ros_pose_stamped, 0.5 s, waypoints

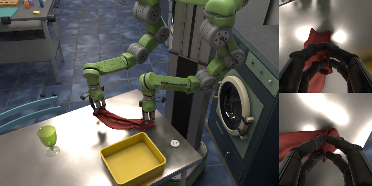R 437 -253 56, -5 1 -100, -15 -99 0, 0, tips 21 -6 147, 18 8 148, -18 7 147, -18 -9 147. L 326 19 53, 0 1 -100, 63 78 1, 0, tips 19 2 147, 18 -7 148, -18 -1 146, -18 14 146. Base. Camera 1125 638 1016, -60 -51 -61, -65 76 0
right_pose: {position: {x: 0.4371, y: -0.2528, z: 0.0556}, orientation: {x: -0.997, y: 0.077, z: 0.024, w: 0.003}}
right_gripper: {position: 0.0000}
right_thumb: {thumb_x: 0.0207, thumb_y: -0.0061, thumb_z: 0.1475}
right_index: {index_x: 0.0184, index_y: 0.0082, index_z: 0.1476}
right_middle: {middle_x: -0.0184, middle_y: 0.0065, middle_z: 0.1474}
right_ring: {ring_x: -0.0184, ring_y: -0.0090, ring_z: 0.1473}
left_pose: {position: {x: 0.3261, y: 0.0188, z: 0.0526}, orientation: {x: 0.331, y: 0.944, z: 0.004, w: 0.000}}
left_gripper: {position: 0.0000}
left_thumb: {thumb_x: 0.0189, thumb_y: 0.0020, thumb_z: 0.1470}
left_index: {index_x: 0.0184, index_y: -0.0069, index_z: 0.1478}
left_middle: {middle_x: -0.0184, middle_y: -0.0013, middle_z: 0.1458}
left_ring: {ring_x: -0.0184, ring_y: 0.0143, ring_z: 0.1457}
base: {forward: 0.0000, left: 0.0000, turn_left: 0.000}

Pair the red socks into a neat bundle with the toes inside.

right_pose: {position: {x: 0.4223, y: -0.2587, z: 0.0290}, orientation: {x: -0.997, y: 0.076, z: 0.024, w: 0.002}}
right_gripper: {position: 0.0004}
right_thumb: {thumb_x: 0.0187, thumb_y: -0.0112, thumb_z: 0.1464}
right_index: {index_x: 0.0184, index_y: 0.0112, index_z: 0.1466}
right_middle: {middle_x: -0.0184, middle_y: 0.0106, middle_z: 0.1463}
right_ring: {ring_x: -0.0184, ring_y: -0.0110, ring_z: 0.1462}
left_pose: {position: {x: 0.3120, y: 0.0134, z: 0.0274}, orientation: {x: 0.331, y: 0.944, z: 0.003, w: 0.000}}
left_gripper: {position: 0.0005}
left_thumb: {thumb_x: 0.0184, thumb_y: 0.0111, thumb_z: 0.1459}
left_index: {index_x: 0.0184, index_y: -0.0110, index_z: 0.1458}
left_middle: {middle_x: -0.0184, middle_y: -0.0103, middle_z: 0.1458}
left_ring: {ring_x: -0.0184, ring_y: 0.0113, ring_z: 0.1457}
base: {forward: 0.0004, left: 0.0002, turn_left: -0.001}
